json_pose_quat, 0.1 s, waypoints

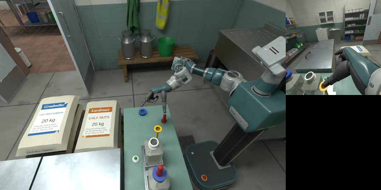R 558 -83 335, 43 60 -68, 90 -39 22, 72, tips 15 -12 123, 15 105 124, 6 44 74, -10 40 66, -22 39 60. Camera 699 354 890, -14 -69 -71, -97 22 -2
{"arm": {"position": [0.558, -0.083, 0.335], "rotation": [0.127, -0.741, -0.539, -0.379], "gripper": 0.072, "thumb": [0.015, -0.012, 0.123], "index": [0.015, 0.105, 0.124], "middle": [0.006, 0.044, 0.074], "ring": [-0.010, 0.040, 0.066], "little": [-0.022, 0.039, 0.060]}}

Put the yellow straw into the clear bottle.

{"arm": {"position": [0.526, -0.089, 0.293], "rotation": [0.201, -0.755, -0.537, -0.318], "index": [0.016, 0.106, 0.124], "ring": [-0.010, 0.040, 0.067], "little": [-0.021, 0.038, 0.060]}}
